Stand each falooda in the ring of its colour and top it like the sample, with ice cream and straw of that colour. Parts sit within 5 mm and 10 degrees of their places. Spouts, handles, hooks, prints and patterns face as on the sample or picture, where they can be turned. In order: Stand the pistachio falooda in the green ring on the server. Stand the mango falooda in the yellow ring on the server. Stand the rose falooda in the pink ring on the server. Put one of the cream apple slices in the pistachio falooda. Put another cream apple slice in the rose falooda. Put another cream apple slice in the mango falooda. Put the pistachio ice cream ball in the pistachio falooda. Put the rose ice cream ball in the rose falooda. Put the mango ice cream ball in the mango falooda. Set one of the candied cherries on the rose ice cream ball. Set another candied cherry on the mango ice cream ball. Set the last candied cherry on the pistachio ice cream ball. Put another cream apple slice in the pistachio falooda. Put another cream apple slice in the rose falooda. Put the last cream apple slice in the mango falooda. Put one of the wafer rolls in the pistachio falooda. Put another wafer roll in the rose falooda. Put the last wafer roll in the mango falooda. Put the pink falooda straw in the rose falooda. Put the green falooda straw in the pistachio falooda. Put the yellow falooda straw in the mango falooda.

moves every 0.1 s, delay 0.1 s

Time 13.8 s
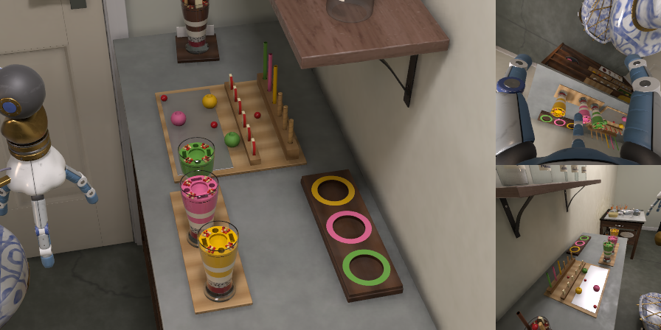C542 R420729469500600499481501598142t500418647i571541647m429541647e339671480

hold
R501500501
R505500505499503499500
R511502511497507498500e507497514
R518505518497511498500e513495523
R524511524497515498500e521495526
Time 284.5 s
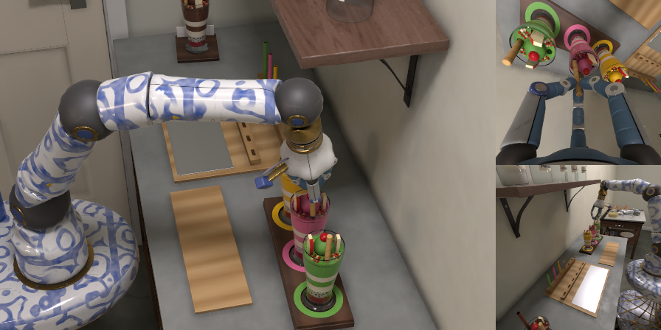C542 R527744505516595528488474596006t500488645i509505645m491505645e437696497

hold
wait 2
R500502501
R500504501
R500505501
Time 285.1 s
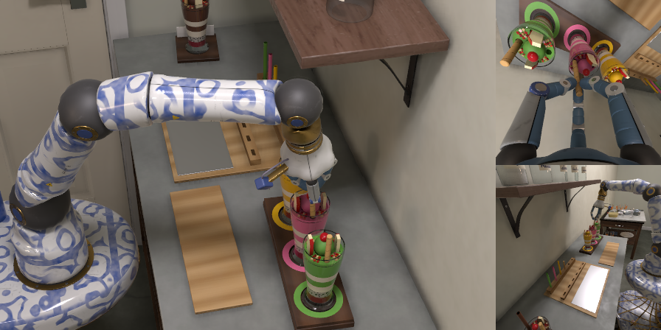C542 R528744505516595527488474596006t500488645i509505645m491505645e437695497

R500505500
R500503500
hold
hold
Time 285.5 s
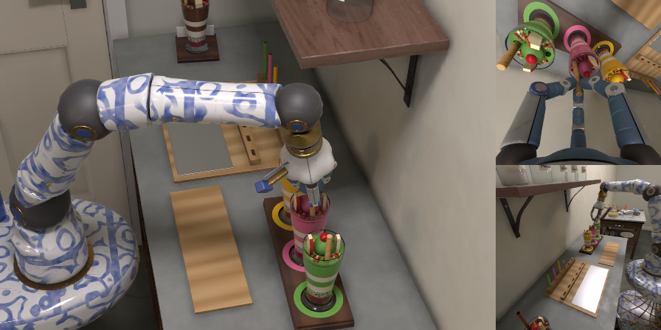C542 R528746505516595527488474596006t500488645i509505645m491505645e437695497

R500500500
Ri495496497
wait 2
R501503502498500501500
R502507503496500502500
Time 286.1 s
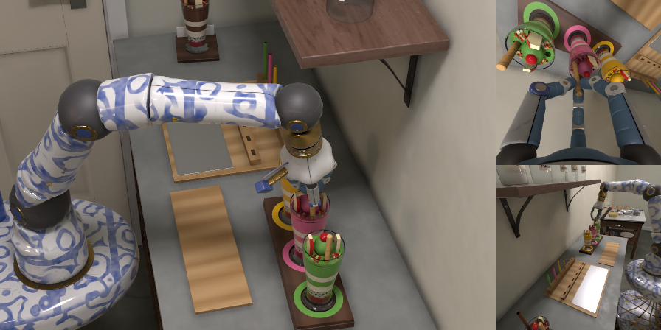C542 R528746505516595527488474596006t500488645i510505645m491505645e437695497

R503510504495500503500
R502511504495500503500
R502511503496501503500
R502508503496500502500
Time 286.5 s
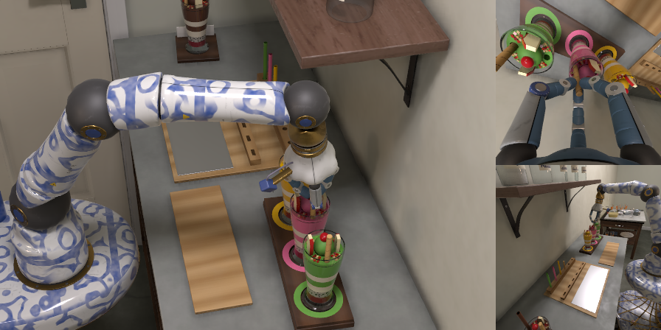C542 R529751507512597520489481598006t500488645i510505645m491505645e440696499

R501504501
R500501501499500501500
hold
R500500500
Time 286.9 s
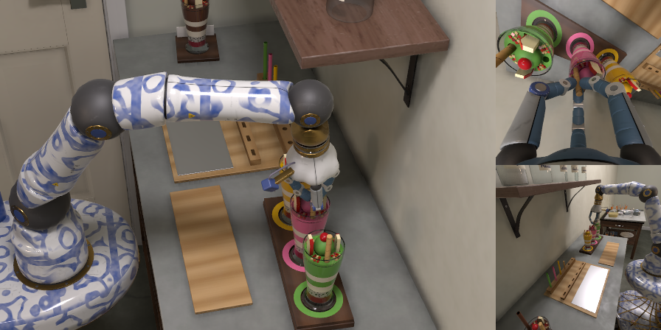C542 R529753507510598518490484598006t500488645i510505645m491505645e441697499

Rt500503499i496497498m503497498
R500501500t500501499i499499499m501499499
R500501500t500499500i501500500m500501500
Rt500499500i501501500m499501500
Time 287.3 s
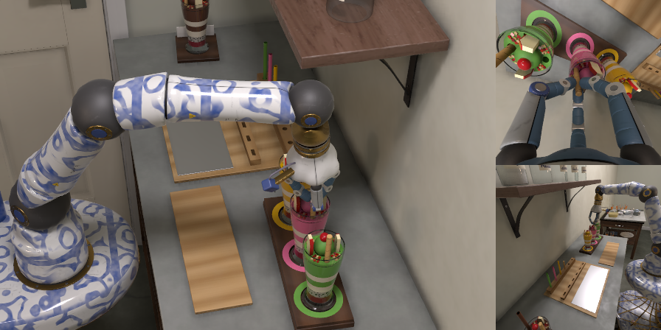C542 R529753507510598517490484598007t500488645i510505645m490505645e442697499

Rt500498500i502501500m498501500
Rt500498500i502501500m498501500
Rt500498500i502501500m498501500
Rt500497501i503502501m497502501
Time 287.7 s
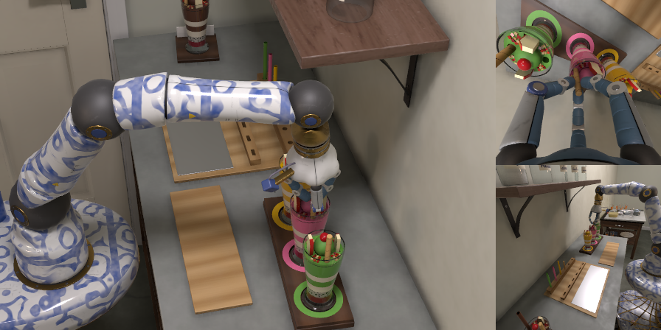C542 R529753507510598517490484598011t500485645i512506645m489506645e441697499

Ri503502501m497502501
R500494500503500498500t500497501m497502502
R500486499507500496500i502502501m497502501
R499480499508500495500
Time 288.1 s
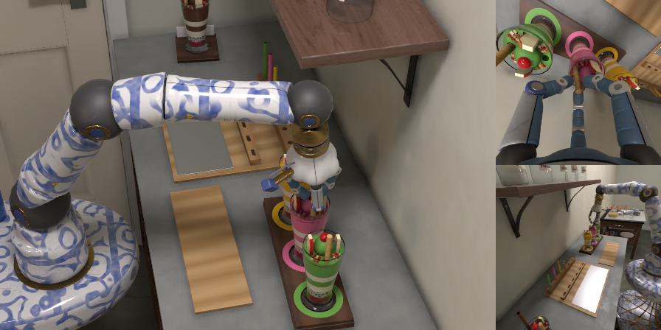C542 R529751507512597521489481598018t500482646i515508646m485508646e441697499

R499477500508500495500
R499482504510500494500
R498489510512500493500
R495493525511499492500
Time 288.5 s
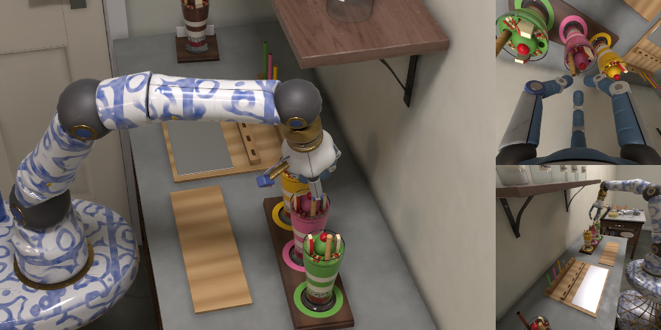C542 R529743509520592534487468594021t500482647i516509646m484509646e437695497

R493495541509499493500
R492498553505498494500
R492501557501497495500
R492505560498497495500
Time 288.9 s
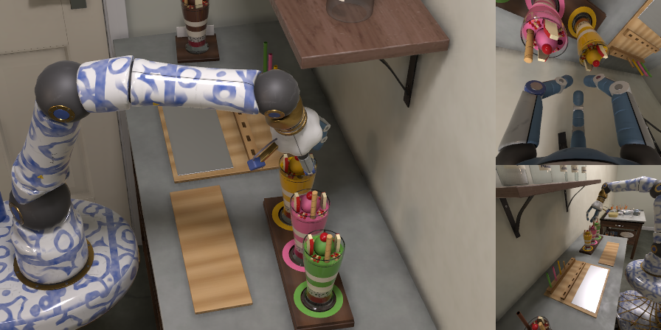C542 R526741528528586544481460590021t500482647i516509646m484509646e428690502

R494510560496497496500
R495516559494496497500
R497520557493496497500
R499522556492496497500
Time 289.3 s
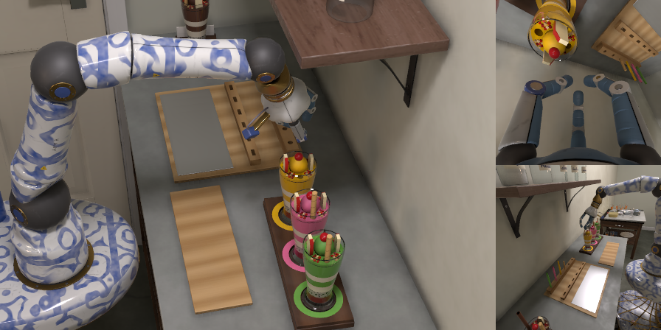C542 R524747554531587539474468591021t500482647i516509646m484509646e425687512

R499523556491496498500
R498520558491497498500
R495515560491496498500
R493513559491496498500
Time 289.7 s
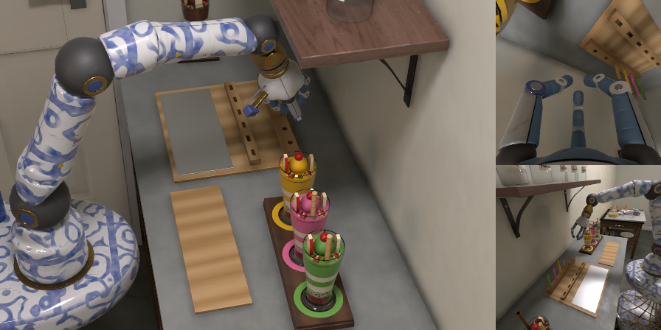C542 R524755576531590530469480593021t500482647i516509646m484509646e433690518

R493516558491496498500
R492519557492497499500
R492521556493497500500
R493519548494498501500
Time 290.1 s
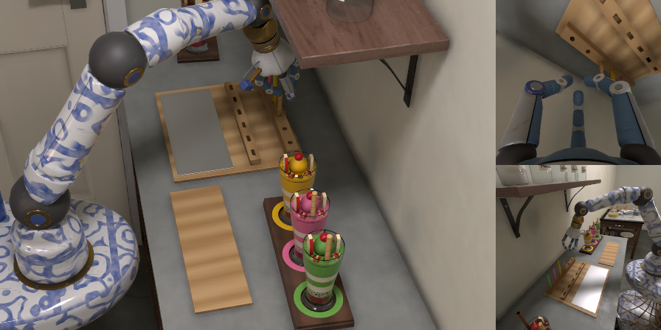C542 R521764604531593518463494593021t500482647i516509646m484509646e444696532

R495517537495499501500
R497514522496499501500
R498511510497500501500
R499506503499500501500
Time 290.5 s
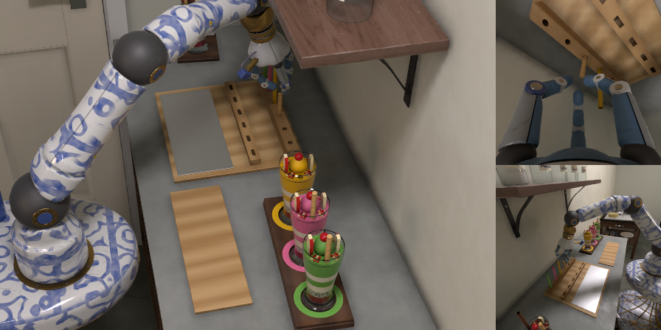C542 R519771618529595511461501592021t500482647i516509646m484509646e451704545

R500503500
hold
hold
hold
R500507500t500503500i498498500m503498500
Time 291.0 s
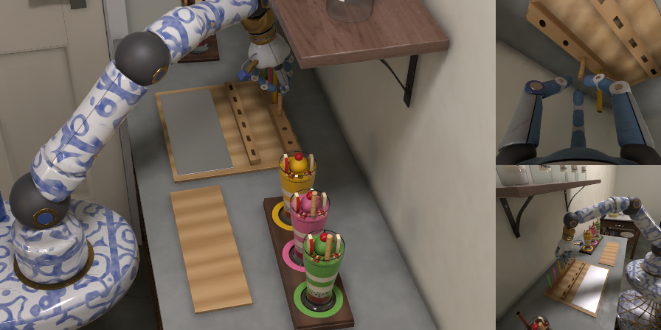C542 R519772618528595511461501592021t500482647i516509646m484509646e452705547

R500513500t500504499i496498499m504498499
R500515500t500502500i499499500m501499500
R500514499t500501499i499499499m501499499
R500512500t500504499i495497498m505497498e505503499
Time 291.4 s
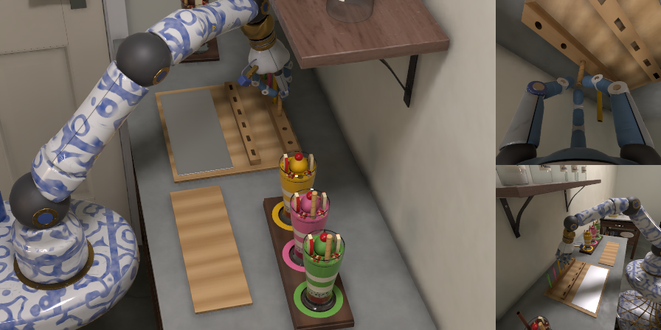C542 R519777618528595511461501592015t500485646i513508646m486508646e453706547

R500510500t500501500i499500500m501500500
R500506499t500503499i496498499m504498499
Rt500498501i502501502m498501502
hold
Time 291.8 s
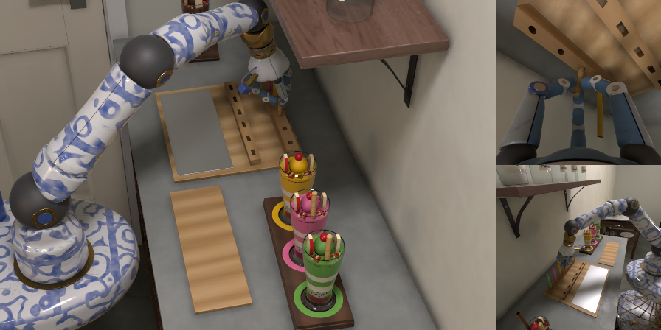C542 R519782618528595511461501592010t500487646i511506645m489507645e454707546

hold
R500500500t500501500i499499500m501499500
R500501500t500505500i496498500m504498500
Ri495498500
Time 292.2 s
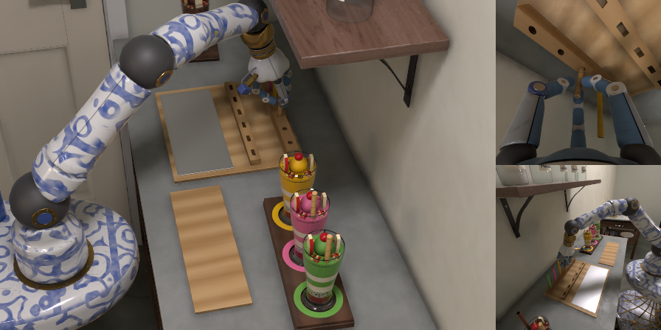C542 R519782618528595511461501592013t500485646i512507647m487507647e454707546

Rt500504500i496498500m504498500
Rt500501499i498499498m503499498
Rt500504498i494496496m507496496
R500499500t500507496i491494494m510494494
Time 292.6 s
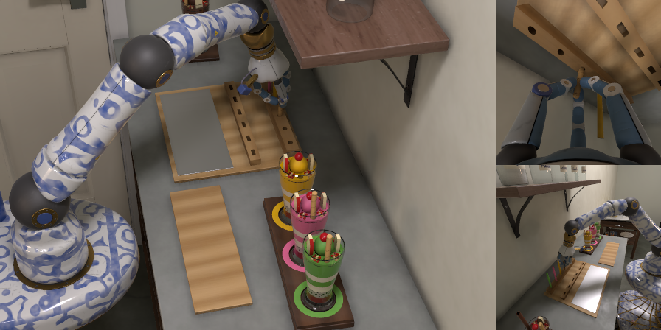C542 R519782618528595511461501592007t500489647i510506647m490506647e454707546

R500491500i491495495m509495495
R500483500m508495495
R500480500t500506497
R500479499
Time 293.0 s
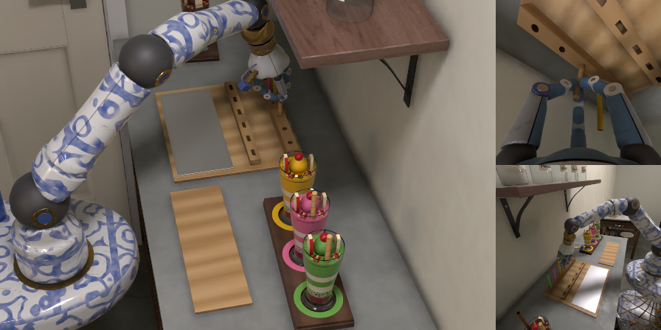C542 R519779618528595511461501592005t500489646i509505646m491505646e453706546

R500480492500500498500
R499482483500500495500
R499478470501500494500
R500471459501500495500
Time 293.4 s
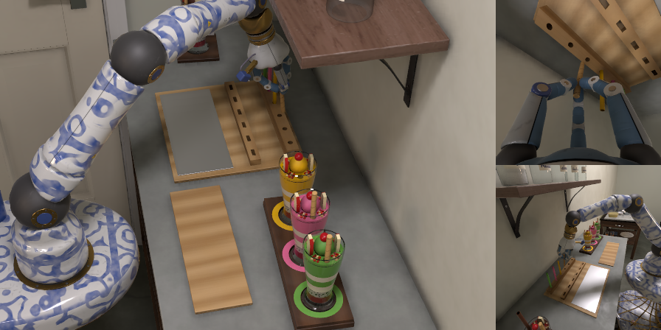C542 R519770615532594511461502592005t500489646i509505646m491505646e450702543

R500468452500500495500
R500468450500500495500
R502470448500501496500
R503471446500501496500
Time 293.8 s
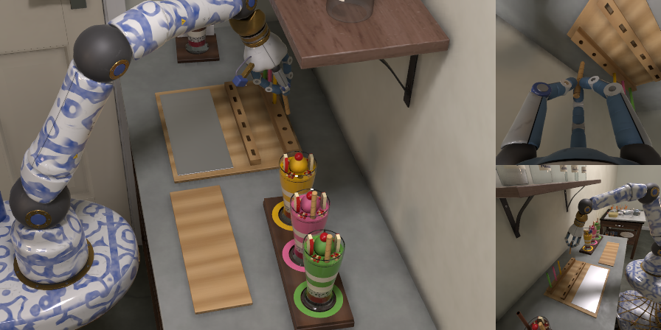C542 R519756595540591513461504592005t500489646i509505646m491505646e436691530

R504472446500500497500
R504472446499500498500
R504472447
R503471448
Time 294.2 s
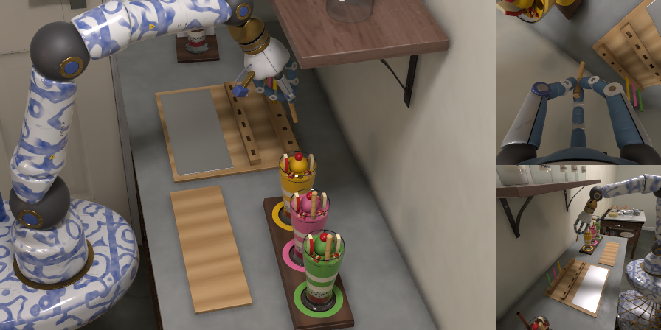C542 R520745574544589513462505592005t500489646i509505646m491505646e421686524

R503474448499500501500
R502482449498500502500
R502492451498501504500
R502502456498501505500
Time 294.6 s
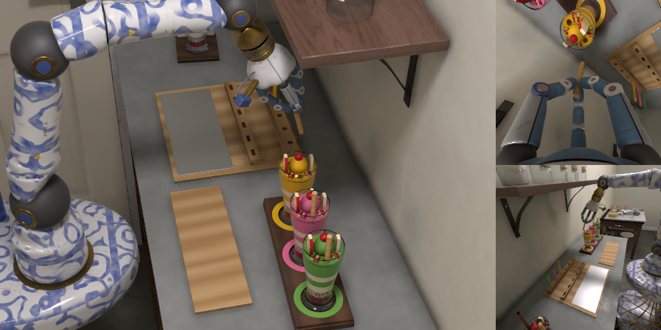C542 R521733548543589511462507592005t500489646i509505646m491505646e415685522

R502514470498500506500
R501522484498500506500i492495495m507495496
R501523493
R500519498
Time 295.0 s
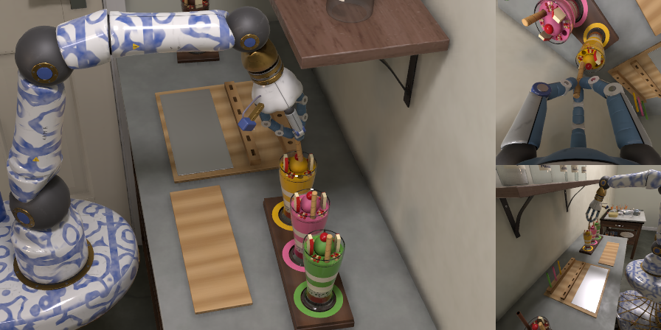C542 R521738534535593509462506592005t500489646i509505646m491505646e418685519

R500512500
R500506501
hold
hold
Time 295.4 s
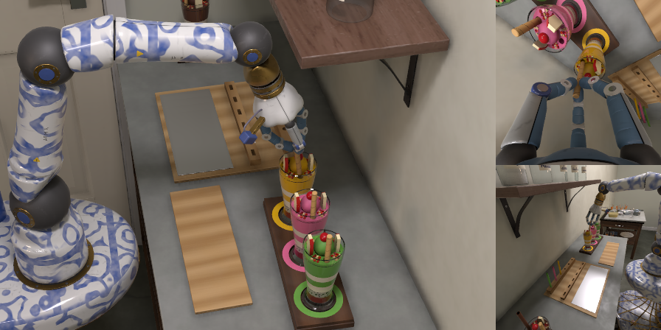C542 R522744534535593509462506592005t500489646i509505646m491505646e419685519

R500500500
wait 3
R500501500499500500500
R501502500498500500500
R501503501
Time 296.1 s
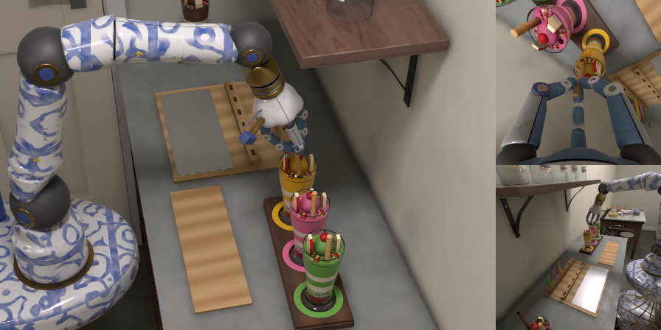C542 R522744534535593508462506592005t500489646i509505646m491505646e419685519

R501504501
R500504500
R500504500
R500503500
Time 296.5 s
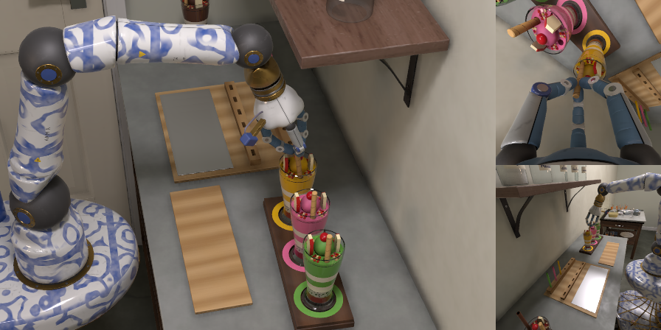C542 R522746534535593507462507592005t500489646i509505646m491505646e419685519

hold
hold
hold
hold
R502503500499500502500
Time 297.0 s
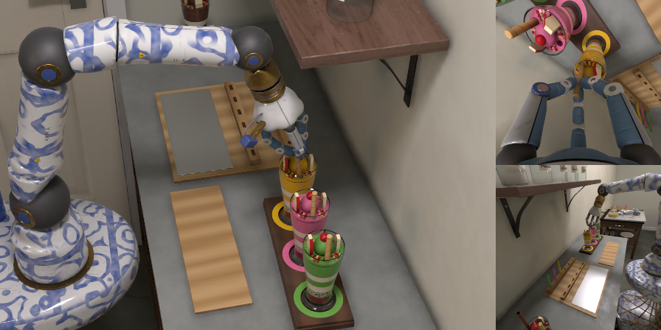C542 R522747534535593507462507592005t500489646i509505646m491505646e419685519

R504507500498500505500i493495496m506495497
R505510501498500506500
R505511501499500507500
R504511501499500507500
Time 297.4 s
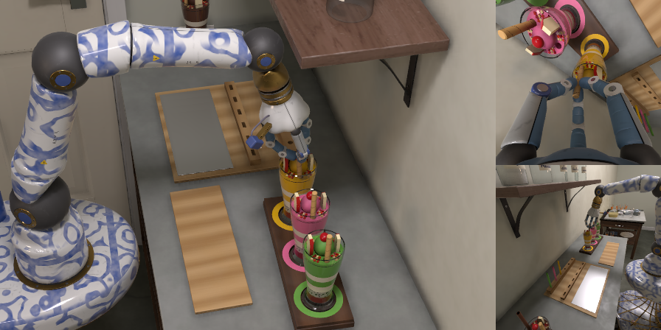C542 R523750534528596505461507592005t500489646i509505646m490505646e424687517

R504509500499500505500
R502505501499500503500
hold
hold
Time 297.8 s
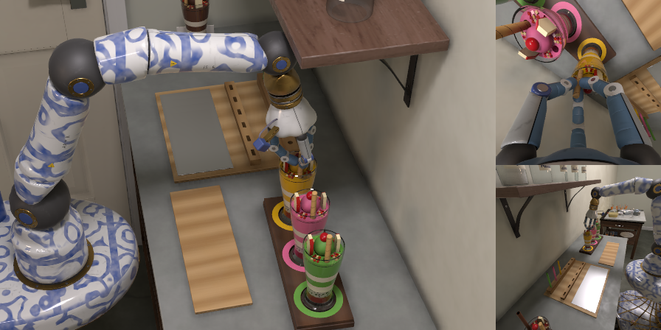C542 R524754534521598503461505592005t500489646i509505646m490505646e431689516

hold
R500500500t500505497i495496497m505496497
Rt500502499i498499499m502499499
Rt500499500i501500500m499500500
R500500500t500499500i501501500m499501500
Rt500498500i502501500m498501500
Rt500498500i502501500m498501500
Rt500495500i505503500m495503500
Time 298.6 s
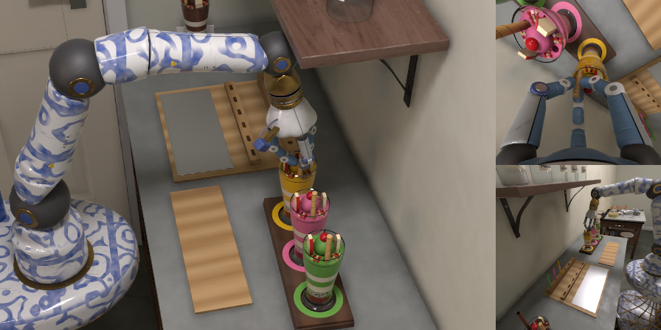C542 R524754534521598503461505592009t500487646i511506646m489506647e431689516

hold
Rt500496500
hold
R499496500501500498500i501501500m499501500
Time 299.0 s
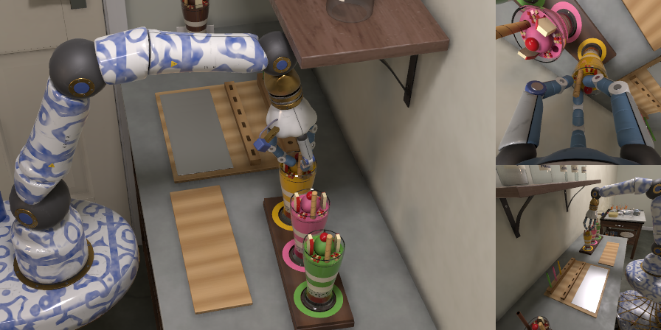C542 R524754534521598503461505592018t500483646i515508646m485508646e431689516

R496492500501500495500
R487491501501500496500
R479494503
R480496507
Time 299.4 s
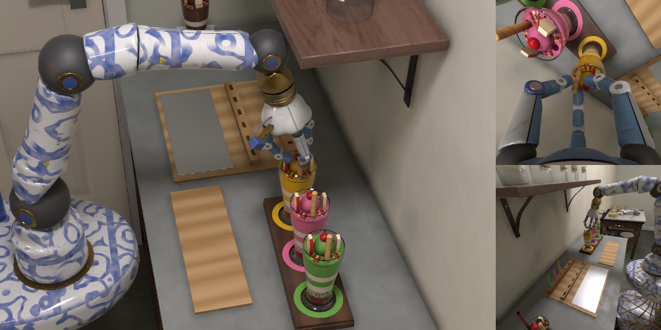C542 R522751535526596505461506592021t500481646i516509646m484509647e426687517

R485497512500501499500
R487497526500503500500
R485496540501505502500
R487497552503509503500
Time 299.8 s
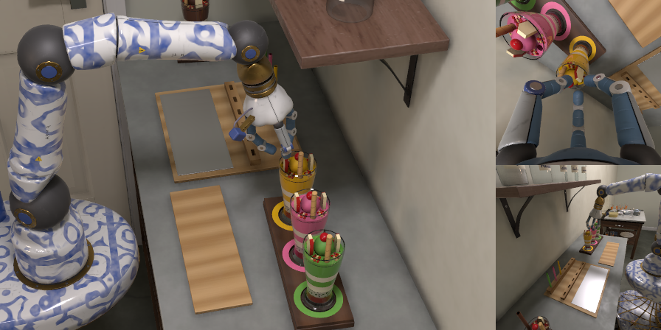C542 R515750541527596504463506593021t500481646i516509646m484509647e418685520

R489499559505513503500
R492502562506516503500
R496504563506518502500e527508507
R500507563507519502500
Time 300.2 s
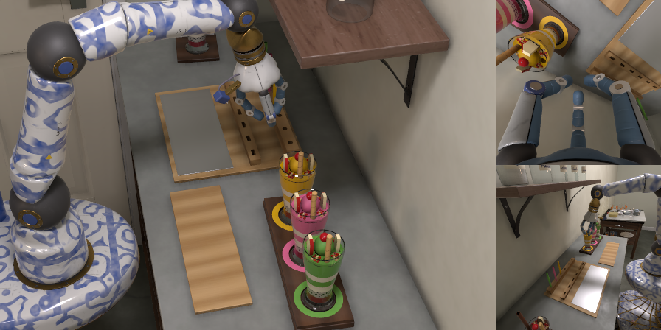C542 R510749566524597506481499598021t500481646i516509646m484509647e423686524

R502508562508519501500
R502508562508519501500
R503507563509519500500
R504507564509519500500
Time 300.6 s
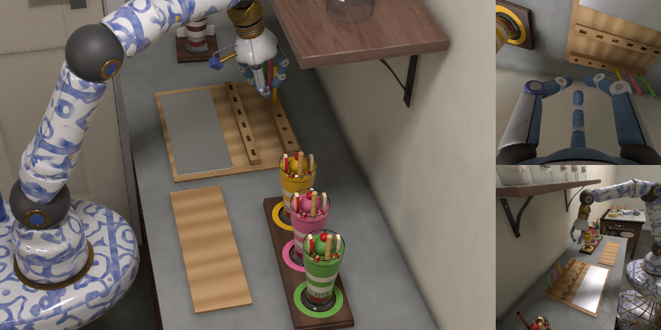C542 R510752594524597509510489599021t500481646i516509646m484509647e437692531

R504508563509518499500
R504509563508517499500
R504509562507515499500
R504510556505510500500
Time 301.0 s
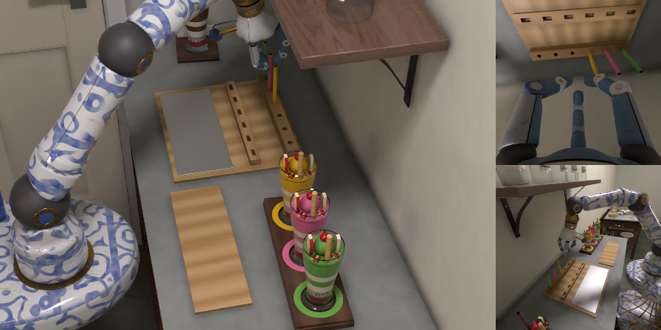C542 R512756619527595513533478592021t500481646i516509646m484509647e446702548

R504509545503506500500
R503509529502503501500
R502510515501501501500
R502507505500500501500
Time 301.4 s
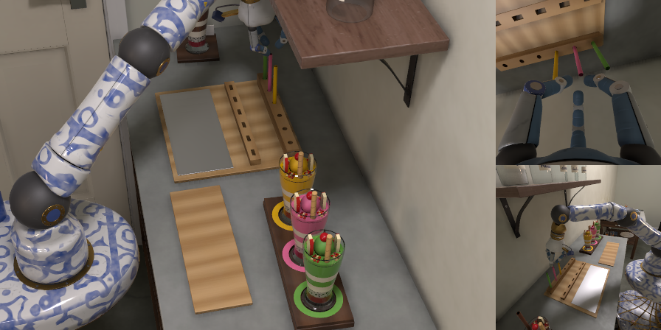C542 R513760642527595514546474585021t500481646i516509646m484509647e451716567

R501503501
hold
hold
hold
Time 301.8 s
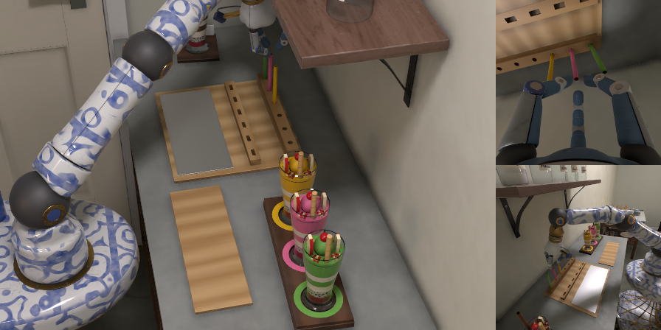C542 R513762643526595514546475585021t500481646i516509646m484509647e451719569

R500508499t500501500i499500500m501499500
R500515499i499499500
R500518499501499500500t500504498i495497497m506497497
R500519499t500501500i499500500m501500500
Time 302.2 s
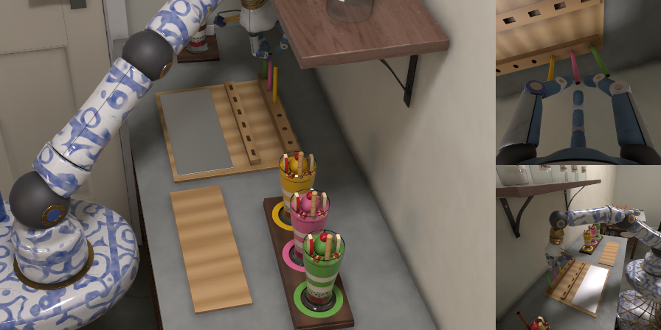C542 R513766643526595514546475585020t500482646i516509646m484509647e452718567

R500518499t500503499i497498499m504498499
R500517500t500505498i494497497m506497497
R500516500t500500501i500500501m500500501
R500515500t500499500i500500501m500500501
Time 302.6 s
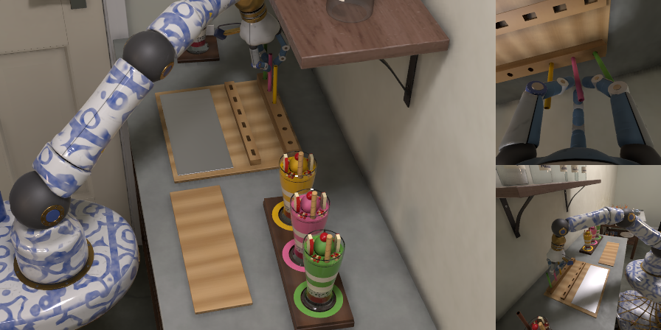C542 R513774643526595515545474585012t500485645i512507645m488507645e452717565

R500514500t500501499i498499499m502499499
R500511499t500506498i493496497m507496497
R500506499t500499501i501501501m498501501
Ri501501501m499500501
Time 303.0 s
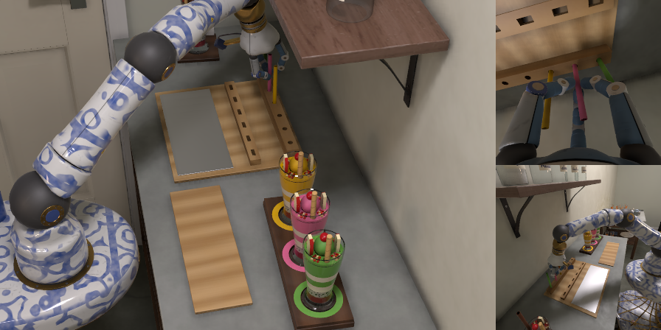C542 R513780643526595515545474585009t500486645i511506645m490506645e453717565

Rt500500499i498498499m503498499
Rt500499501i502501501m498501501
Rt500500501i501500501m499501501
R500501500t500498501m499501501
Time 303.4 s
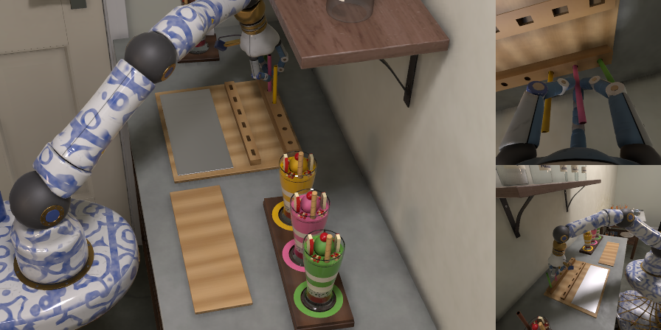C542 R513781643526595515545474585008t500486645i510506645m491505645e453717564

Rt500503499i496498498m505497498
Rt500501501i500500501m500500501
Rt500504501i498499501m503498501
Rt500499500i501500500m499500500
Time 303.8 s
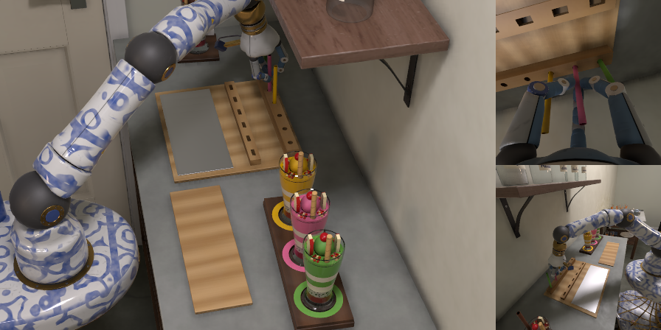C542 R513781643526595515545474585007t500486646i510506645m491505645e453717565

Rt500505498i494496497m507496497
R500499500t500505497i493496496m507496496
R500492500
R500483500
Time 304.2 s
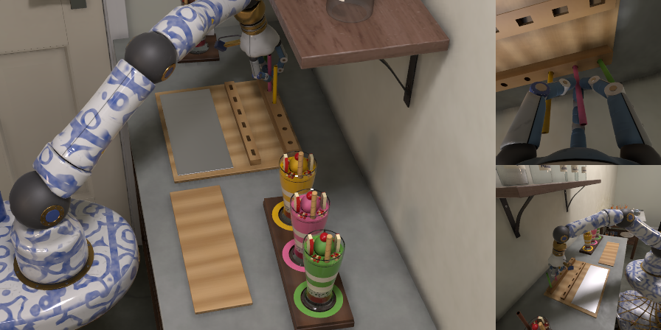C542 R513781643526595515545474585005t500488646i509505645m492504646e453717565

R499477500500500499500
R499474498
R494468487
R487464474500500499500
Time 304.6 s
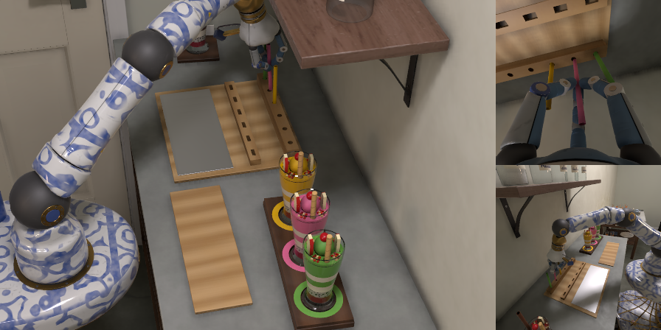C542 R513772643527595515545474585004t500488646i509505645m492504646e452716565

R482464460e482461460
R481467452e477461454
R484472445499500499500e471464455
R487476441
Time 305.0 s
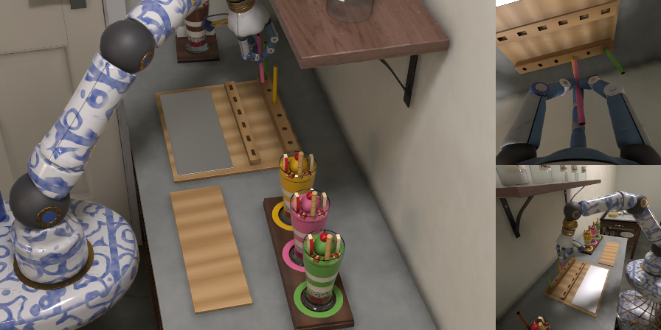C542 R506757627528595516545473585004t500488646i509505645m492504646e444700549

R494479440499500500500
R502482438499500500500
R506485437499501499500
R509485438
